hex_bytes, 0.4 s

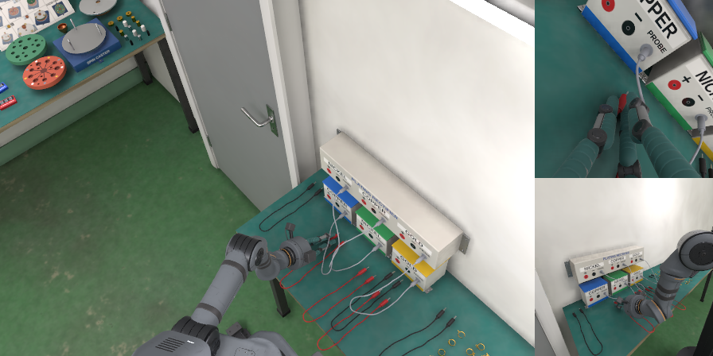R -18 1744 996, 69 47 55, 37 -88 29, 14. Base. Camera 2564, -11 80 59, 99 14 0

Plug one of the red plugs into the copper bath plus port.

86A89B764800800800FF4800800800
